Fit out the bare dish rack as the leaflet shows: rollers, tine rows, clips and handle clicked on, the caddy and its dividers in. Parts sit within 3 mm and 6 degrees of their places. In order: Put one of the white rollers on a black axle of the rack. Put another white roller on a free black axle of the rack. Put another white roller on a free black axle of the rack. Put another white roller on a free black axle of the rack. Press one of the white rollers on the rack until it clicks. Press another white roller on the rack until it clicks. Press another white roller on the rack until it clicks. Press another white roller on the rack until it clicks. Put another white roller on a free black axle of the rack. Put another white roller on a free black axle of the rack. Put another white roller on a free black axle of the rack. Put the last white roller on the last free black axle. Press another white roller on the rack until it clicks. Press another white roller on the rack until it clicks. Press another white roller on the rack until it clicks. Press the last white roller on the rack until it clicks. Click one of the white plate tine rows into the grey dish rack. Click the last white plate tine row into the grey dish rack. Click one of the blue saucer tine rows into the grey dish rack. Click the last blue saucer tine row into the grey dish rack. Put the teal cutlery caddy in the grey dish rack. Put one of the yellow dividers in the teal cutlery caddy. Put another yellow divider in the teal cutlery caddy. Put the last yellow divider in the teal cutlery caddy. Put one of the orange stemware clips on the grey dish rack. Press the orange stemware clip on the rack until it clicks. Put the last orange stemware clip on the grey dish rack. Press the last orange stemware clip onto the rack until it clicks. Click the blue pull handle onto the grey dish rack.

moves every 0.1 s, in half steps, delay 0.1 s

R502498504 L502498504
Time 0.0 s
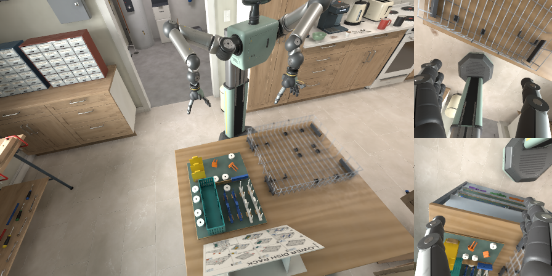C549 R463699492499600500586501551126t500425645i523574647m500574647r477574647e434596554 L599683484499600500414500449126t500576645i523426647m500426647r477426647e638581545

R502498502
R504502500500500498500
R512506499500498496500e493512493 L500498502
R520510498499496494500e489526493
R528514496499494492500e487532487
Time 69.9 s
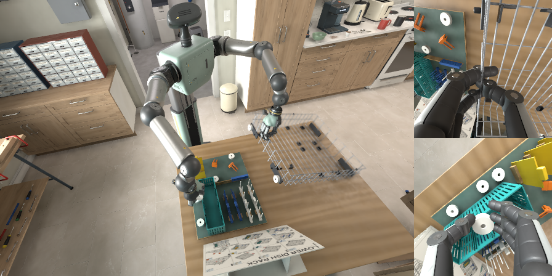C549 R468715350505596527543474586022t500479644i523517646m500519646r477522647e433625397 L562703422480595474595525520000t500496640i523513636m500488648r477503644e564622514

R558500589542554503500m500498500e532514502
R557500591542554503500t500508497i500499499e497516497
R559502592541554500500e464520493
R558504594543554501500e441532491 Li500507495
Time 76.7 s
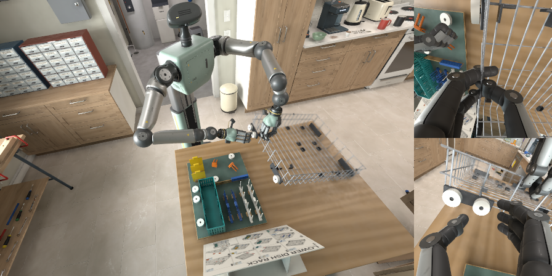C549 R537715438589539522539455420048t500466645i523532646m500532646r477532646e399668406 L562703421480595474595525519000t500496640i523513636m500487648r477503644e564622514

R480502491439464507500
R478500486441464506500
R475498483448466506500
R475498483454468507500
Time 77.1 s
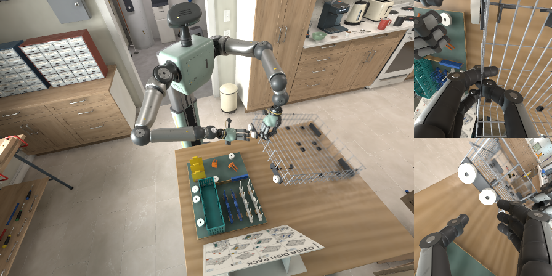C549 R532716435581553524558430459048t500466645i523532646m500532646r477532646e400660402 L562703421480595474595525519000t500495640i523513636m500487648r477503644e564622514

R475496481458468506500
R473496478456466506500
R469496472454464507500
R462496467451458508500
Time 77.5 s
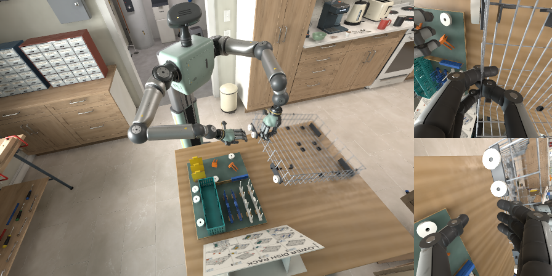C549 R525716429572565524567426500048t500466645i523532646m500532646r477532646e399654401 L562703421480595474595525519000t500495640i523513636m500487648r477503644e564622514

R455496457450454510500
R450496453450452510500 Lr500505497
R448496452452452510500e500466494
R445496451454450511500
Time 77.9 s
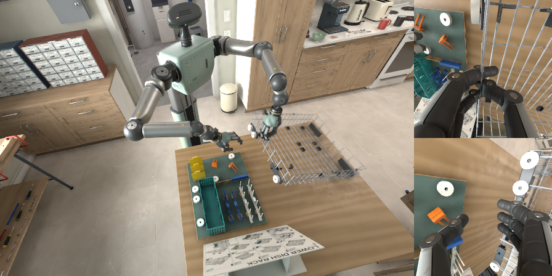C549 R515716419559578521563440550048t500466645i523532646m500532646r477532646e398647400 L562703421480595474595525519000t500495640i523513636m500487648r477504644e564622514

R442494447456448512500 Lr500504498
R436496445457446515500
R433496444459444515500
R429496442463442517500
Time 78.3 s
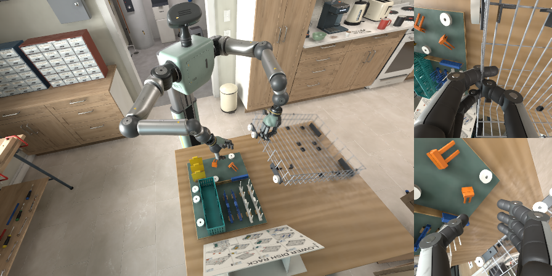C549 R500715406543589515538467586048t500466645i523532646m500532646r477532646e395641399 L562703421480595474595525519000t500495640i523513636m500487648r477504644e564622514

R424496442466442518500
R420496443468442519500
R415496445472438521500
R411498448476436520500e496478498
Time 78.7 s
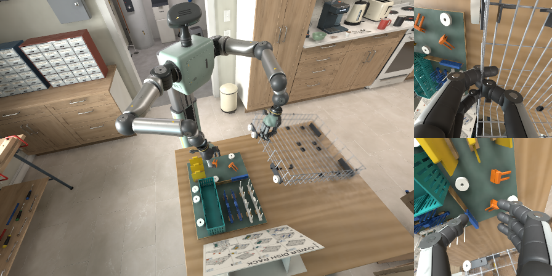C549 R483715392525596508498492600048t500466645i523532646m500532646r477532646e393638400 L562703421480595474595525519000t500495640i523513636m500487648r477504644e564622514

R407498448480436522500e494468500
R403498453486438522500e493466501 Le494500493
R405498462491440522500e492470503
R413500470494444519500e494476504
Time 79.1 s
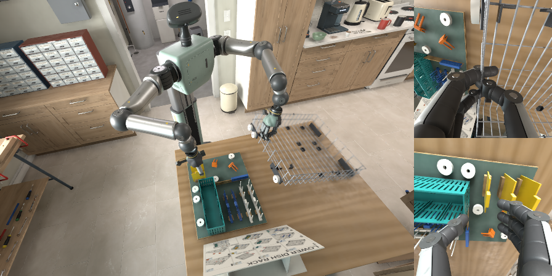C549 R462715381506600505453498588048t500466645i523532646m500532646r477532646e389631401 L562703421480595474595525519000t500495640i523513636m500487648r477504644e564623514

R429508477496454516500e501478503
R455532488497470512500e510484498
R480548496 Lt500475479
R493534501499496502500
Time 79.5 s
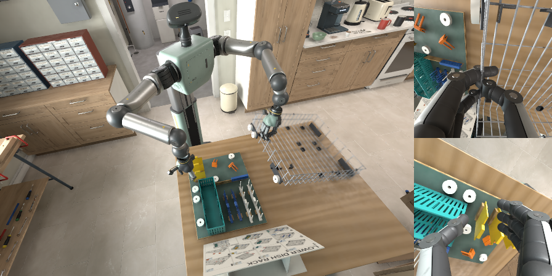C549 R451721377497600504434495575048t500466645i523532646m500532646r477532646e389629402 L562703422480595474595525519000t500495640i523513636m500487648r477504644e564623514

hold
hold
L500492506
R500498504
